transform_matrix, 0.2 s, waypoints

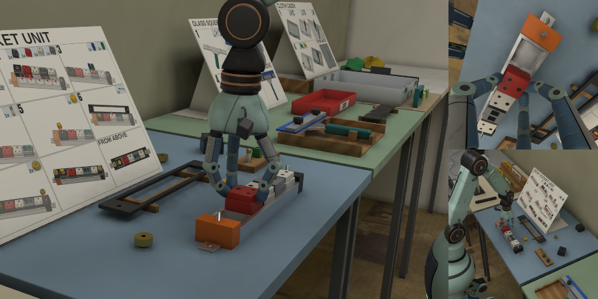R 339 97 854, 1 -1 -100, 100 1 1, 32, tips 0 -46 147, 10 8 146, -11 8 146. Base. Camera -12 868 1145, 42 -87 -26, -89 -45 6
matrix: -0.008 1.000 0.007 0.339 1.000 0.008 -0.005 0.097 -0.005 0.007 -1.000 0.854; gripper: 0.032; thumb: 0.000 -0.046 0.147; index: 0.010 0.008 0.146; middle: -0.011 0.008 0.146
base: 0.000 0.000 0.000

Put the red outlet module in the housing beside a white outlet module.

matrix: -0.008 1.000 0.007 0.339 1.000 0.008 -0.005 0.097 -0.006 0.007 -1.000 0.850; gripper: 0.017; thumb: 0.000 -0.036 0.145; index: 0.009 0.002 0.144; middle: -0.008 0.003 0.144
